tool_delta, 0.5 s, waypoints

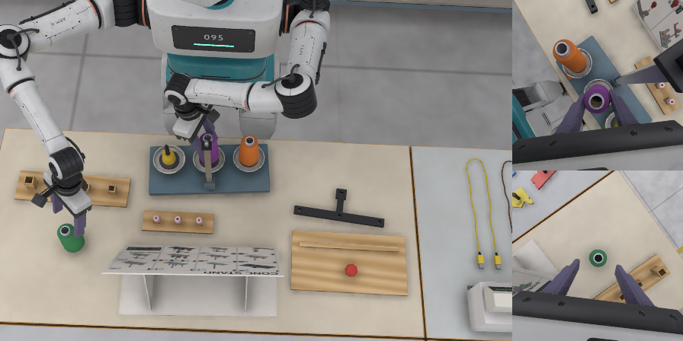R -427 1530 552, -19 97 -18, -69 0 73, 80. L -76 1548 783, 24 97 -11, -41 0 -91, 52. Base. Camera 1677, 3 91 42, 100 -4 0

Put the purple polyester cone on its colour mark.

L495500516500500500516 B500500500
